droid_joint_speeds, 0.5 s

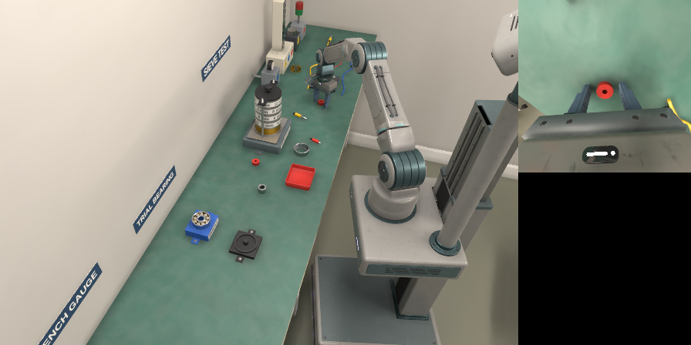R joints 76 57 5 68 -5 55 -114, 247 -622 816, 0 0 -100, 69 -72 0, 50. Torso joints 482. Base. Camera 430 909 1927, 4 -70 -71, -100 -5 -1

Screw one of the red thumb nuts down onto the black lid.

[0.00, -0.01, 0.00, 0.02, 0.00, -0.03, 0.00, 1.00, 0.000, 0.000, 0.000, 0.000]
